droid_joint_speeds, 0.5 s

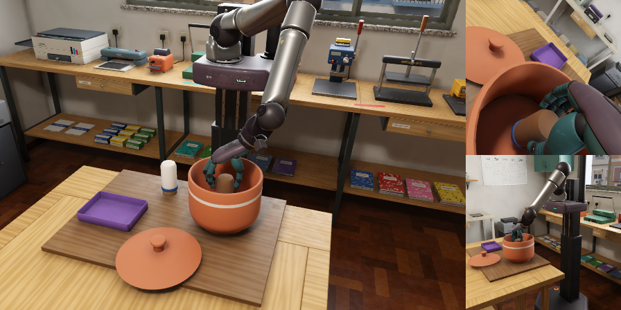R joints -57 68 -37 92 -1 41 113, 511 136 145, 1 0 -100, 24 -97 0, 54, tips 15 13 125, 21 81 126, 3 82 126, -12 81 121, -28 83 110. Torso joints 926. Base. Camera 1334 357 717, -85 -21 -49, -26 97 4

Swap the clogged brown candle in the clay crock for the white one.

[0.50, 0.21, 0.03, -0.68, 0.74, 1.12, 1.18, 0.45, 0.000, 0.000, 0.000, 0.000, 0.000, 0.000, 0.000, 0.000, 0.000, 0.000, 0.000, 0.000, 0.000, 0.000, 0.000, 0.001, 0.000, 0.000, 0.000]
